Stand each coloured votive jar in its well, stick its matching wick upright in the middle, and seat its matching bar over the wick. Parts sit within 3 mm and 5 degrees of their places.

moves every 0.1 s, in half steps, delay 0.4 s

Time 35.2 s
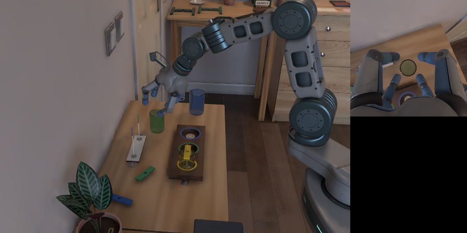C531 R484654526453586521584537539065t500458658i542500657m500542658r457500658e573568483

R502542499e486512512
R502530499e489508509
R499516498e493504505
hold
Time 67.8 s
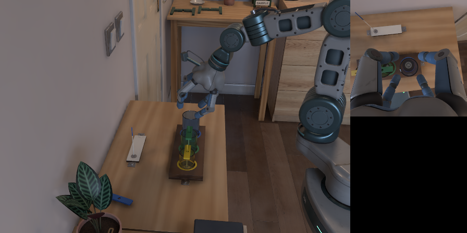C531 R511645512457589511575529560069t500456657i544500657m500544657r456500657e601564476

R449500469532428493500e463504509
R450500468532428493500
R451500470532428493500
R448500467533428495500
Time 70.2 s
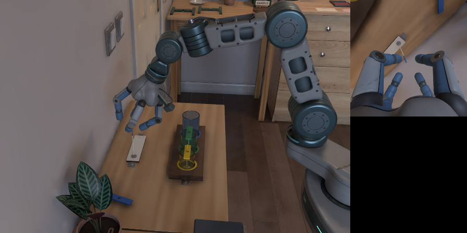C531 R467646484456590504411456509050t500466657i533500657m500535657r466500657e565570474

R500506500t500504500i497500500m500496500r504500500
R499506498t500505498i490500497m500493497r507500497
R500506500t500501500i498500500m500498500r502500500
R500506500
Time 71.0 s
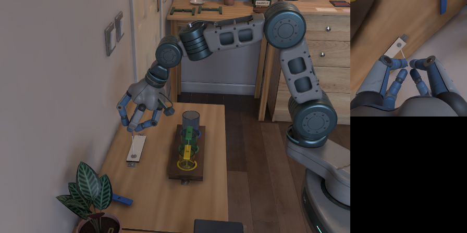C531 R467649484456590505411456509017t500482657i517500657m500518656r482500656e564570474

R500504500
R502506499
hold
hold
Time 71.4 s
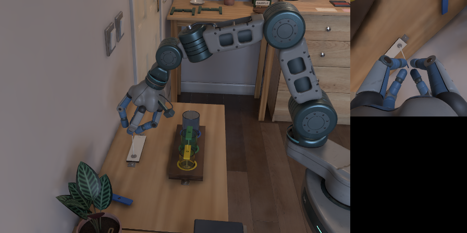C531 R467651484456590504411456509019t500481658i518500657m500519657r481500657e564570474

hold
Ri493500500r507500500
hold
Ri492500499r507500500
Ri493500498r507500499
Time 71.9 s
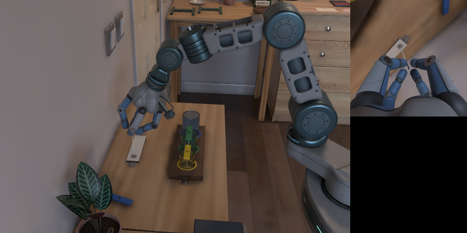C531 R467651484456590505411456509019t500481658i518500657m500519657r481500657e564571474

hold
hold
Ri496500499r505500498
Ri494500498r507500497
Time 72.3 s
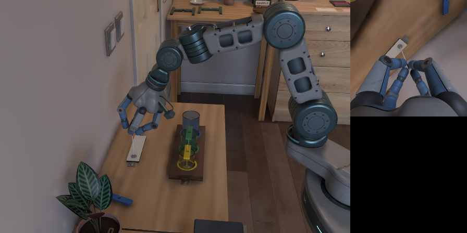C531 R467651484456590505411456509019t500481658i511500657m500519657r488500657e564570474

Ri492500497r508500496
Ri491500496r509500495
Ri490500495r510500494
Ri489500494r511500493
R500498500
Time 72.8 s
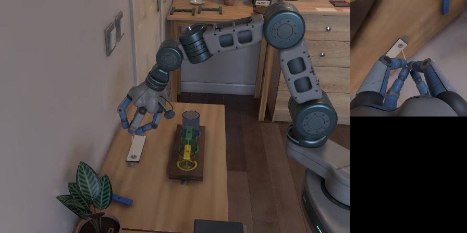C531 R467651484456590505411456509019t500481658i509500657m500519657r491500657e564570474

R503486501
R507472506500502500500
R523456514500504500500
R540448525500508500500
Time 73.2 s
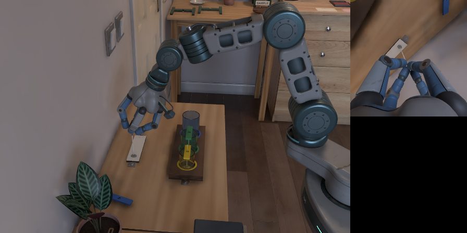C531 R467651484456590504411456509019t500481658i508500657m500519657r492500656e564570474

R563442539500514500500e568484513
R581444549500516500500
R589444554500518500500
R591448554499518498500
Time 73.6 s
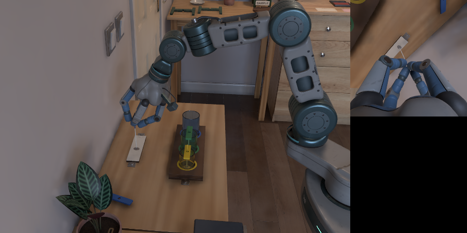C531 R470644487456590505411456511019t500481658i508500657m500519657r492500656e567569474

R591450554499518498500
R592454555499520498500
R587468553499518498500
R578484548499516498500
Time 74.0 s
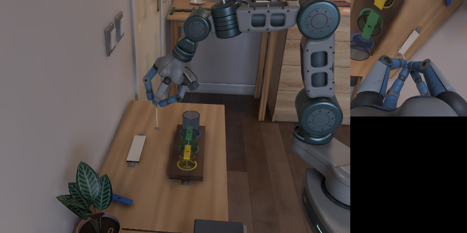C531 R488632497457589511413455522019t500481658i508500657m500519657r492500656e584565476

R555506534499512498500
R528524517
R509522505
hold
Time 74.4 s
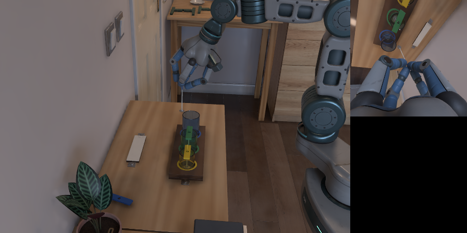C531 R507624509459590516417456534019t500481658i508500657m500519657r492500656e601564476

R500500500
hold
hold
hold
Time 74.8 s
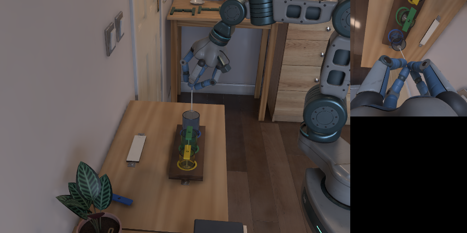C531 R512627512460590517418456537019t500481658i508500657m500519657r492500656e606564476

R498518501498500501500
R497536503496500500500
R497552503494500500500
R498562501
R500566500498500501500
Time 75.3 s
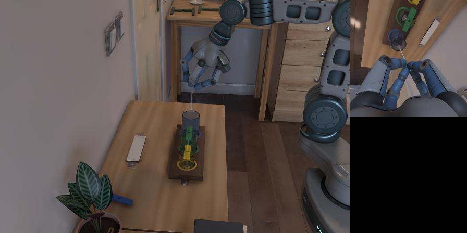C531 R512627512460590517418456537019t500481658i508500657m500519657r492500656e606564476

R500562500
R503550501
R503534501
R500522500
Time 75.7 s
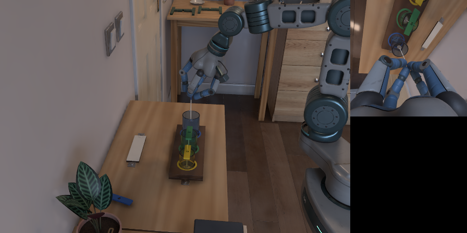C531 R512638513460590514418458538019t500481658i508500657m500519657r492500656e604564477

R500516500
R500510500
hold
Ri499500499r501500500
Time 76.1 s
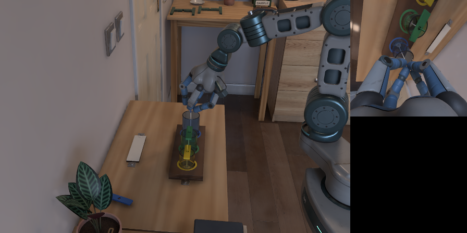C531 R512648513460590514418458538019t500481658i508500657m500519657r492500656e601564478

Ri499500498
Ri507500500r493500500
Ri507500500r493500500
Ri507500500r493500500
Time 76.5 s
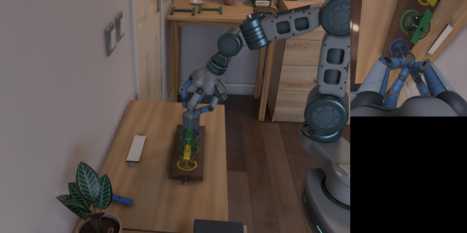C531 R512651513460590514418457538019t500481658i508500657m500519657r492500656e600564479

Ri508500500r493500500
hold
Ri503500501r496500501
hold
Rr499500501
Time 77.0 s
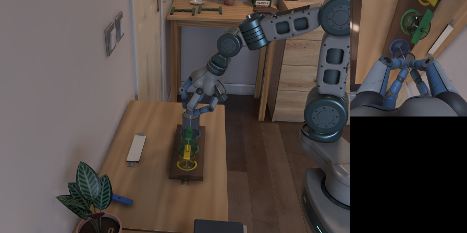C531 R512651513460590514418458538019t500481658i515500657m500519657r485500657e600564479

hold
hold
R500480500t500490500i509500500m500510500r491500500
R498458496498504501500
R488446475493518503500t500492500
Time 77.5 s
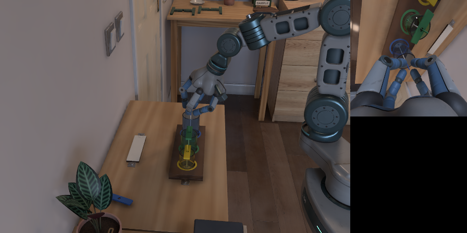C531 R512651513460590514418458538019t500481658i520500658m500519657r480500657e600564479

R472448453485536506500e500500489
R456478429477554507500e481500490
R448512415470566510500
R443530407469572513500
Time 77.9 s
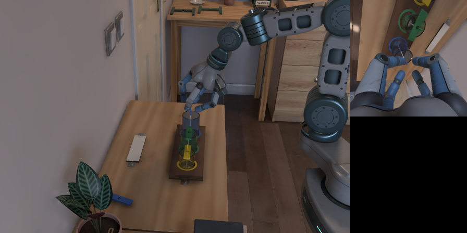C531 R512645512460590514419457541035t500473658i527500658m500527657r473500658e601564478

R444534406470574512500
R447534407470572512500
R445532408469572513500
R445532408469572513500
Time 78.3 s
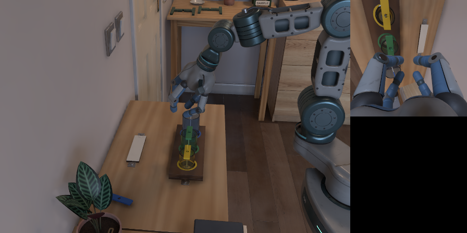C531 R502642496460590515448464577039t500471658i529500658m500529657r471500658e598564475

R444532406469572515500
R445532408469574515500
R446532410469574515500
R445532408469572515500
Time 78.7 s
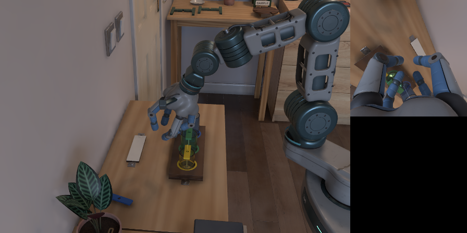C531 R490649476460590516499483598039t500471658i529500658m500529657r471500658e585564469

R445532408469572515500
R449534413471568514500
R455536421473562513500e440524449
R466532443479546511500
